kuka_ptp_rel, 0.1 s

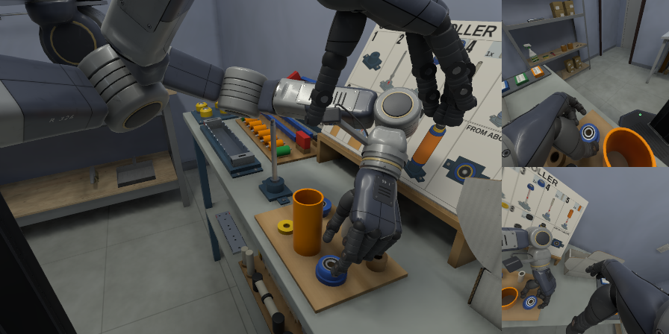R joints -65 82 49 100 -70 -98 -24, 490 -57 307, 0 0 -100, 100 0 0, 96, tips 15 -12 123, 21 106 124, 4 106 125, -13 107 122, -28 104 102. L joints 13 66 -69 47 104 -90 -53, 478 8 60, -47 1 -88, 3 100 -1, 37, tips 15 -11 124, 15 -82 125, 6 -44 74, -10 -40 66, -22 -39 60. Torso joints 601. Base. Camera 379 -351 412, -4 88 -48, 100 1 -7

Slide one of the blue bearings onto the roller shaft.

L: PTP_REL {A1 -0.57, A2 -0.64, A3 0.05, A4 -1.42, A5 -0.42, A6 0.39, A7 -1.29}
L: GRIP(36.5)
